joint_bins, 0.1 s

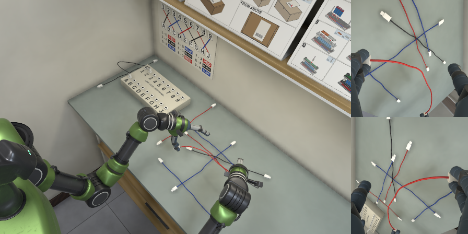R joints -1 20 114 30 -72 156, 663 -122 167, 40 24 -89, -74 -48 -46, 122, tips 0 -70 145, 12 69 146, -12 69 146. L joints -1 20 114 31 -71 156, 662 121 164, 40 -25 -88, 74 -48 48, 122, tips 0 70 146, 12 -69 147, -12 -69 147. Torso joints 519. Base. Camera 98 -423 1218, 43 49 -76, 75 -66 0

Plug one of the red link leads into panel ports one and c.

128 128 128 128 128 128 247 128 128 128 128 128 128 128 128 128 128 128 128 128 128 128 246 128 128 128 128 128 128 128 128 128 128 128 128 128
